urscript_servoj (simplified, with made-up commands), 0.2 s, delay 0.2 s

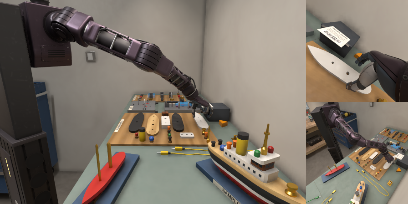R joints 46 59 -69 62 37 -45 84, 523 -505 54, 10 5 -99, 57 -82 2, 59, tips 12 4 104, 20 75 106, 6 75 105, -8 34 56, -18 32 50. Torso joints 805. Base. Camera -312 -830 357, 77 58 -26, 60 -80 -1
servoj([0.7974, 1.0332, -1.2031, 1.0781, 0.6481, -0.7792, 1.4655])
rq_move(69)
set_thumb([0.012, 0.004, 0.104])
set_index([0.020, 0.075, 0.106])
set_middle([0.006, 0.075, 0.105])
set_ring([-0.008, 0.034, 0.056])
set_little([-0.018, 0.032, 0.050])
set_torso([0.805])
set_base([0.000, 0.000, 0.0000])

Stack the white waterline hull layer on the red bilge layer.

servoj([0.7875, 1.0098, -1.2032, 1.0354, 0.6420, -0.7530, 1.4631])
set_thumb([0.012, 0.003, 0.105])
set_ring([-0.008, 0.034, 0.055])
set_little([-0.017, 0.033, 0.049])
set_base([0.000, 0.000, -0.0001])
